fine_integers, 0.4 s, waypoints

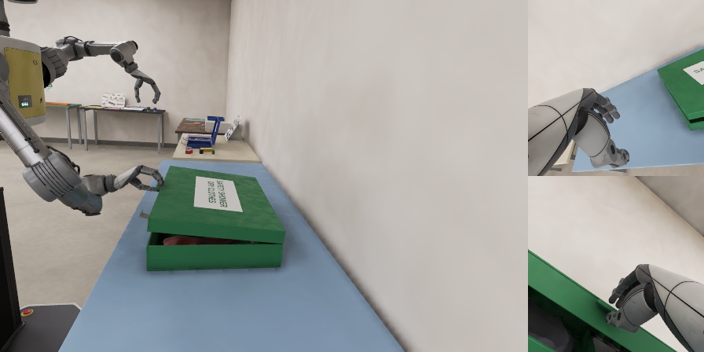R 547 -33 177, 89 1 -45, 45 1 89, 15, tips 16 35 135, 25 66 135, 6 66 135, -11 66 132. L 430 447 463, 0 -1 -100, -94 -34 0, 59, tips 12 -13 134, 25 -88 135, 7 -89 135, -11 -89 131. Base. Camera 709 -1222 557, 19 95 -26, 98 -18 8
54673,-3279,17749,15346,15515,9546,1509,1587,3463,13475,2459,6579,13538,634,6606,13512,-1095,6615,13176,42961,44744,46349,25685,-18052,103,5877,1249,-1347,13405,2474,-8807,13525,656,-8881,13536,-1125,-8896,13119,0,0,0

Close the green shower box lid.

54231,-3315,14900,14887,15049,9958,55,1685,4133,13353,2492,6529,13601,635,6592,13506,-1093,6607,13176,42975,44733,46333,25684,-18052,99,5855,1269,-1369,13405,2494,-8752,13533,654,-8896,13539,-1122,-8913,13120,-19,3,-2
